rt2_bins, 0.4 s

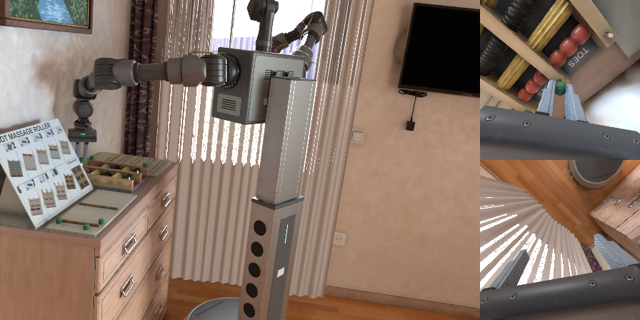R 344 -451 347, 0 0 -100, 0 100 0, 110. L 582 453 85, 0 0 -100, 44 90 0, 17. Base. Camera -1061 1475 601, 60 -76 -24, -76 -64 11

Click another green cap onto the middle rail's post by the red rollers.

0 128 128 128 128 128 128 0 128 128 110 128 127 128 255 128 128 128
